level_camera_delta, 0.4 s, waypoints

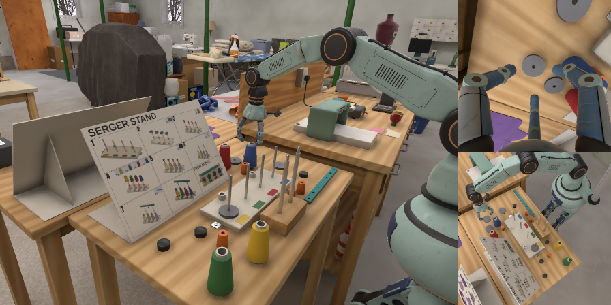R 120 423 1098, 1 100 -1, -58 -1 -82, 67, tips 0 -42 147, 35 21 147, -36 21 147. Camera 505, 2 41 91, 100 -5 0

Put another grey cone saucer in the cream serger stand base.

R495556502502500501501t500500500i500500500m500500500
